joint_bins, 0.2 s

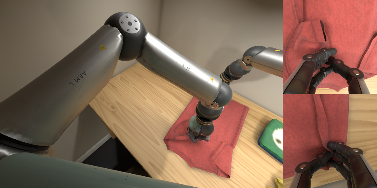R joints 95 44 -113 77 -57 10 67, 659 -301 23, 19 18 -97, 48 84 25, 0, tips 0 -5 143, 23 4 145, 0 12 147, -23 2 144. L joints 104 -19 -115 89 -51 15 -99, 362 -208 26, -8 -14 -99, -49 -85 16, 0, tips 0 4 143, 23 6 144, 0 -12 149, -23 6 144. Torso joints 660. Base. Head 10 52. Camera 129 10 599, 60 11 -79, 17 -99 0

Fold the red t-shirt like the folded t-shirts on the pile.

129 131 128 131 127 128 127 0 128 128 128 128 128 128 128 128 128 128 128 128 128 127 129 128 127 128 129 0 128 128 128 128 128 128 128 128 128 128 128 128 128 128 128 128 128 128
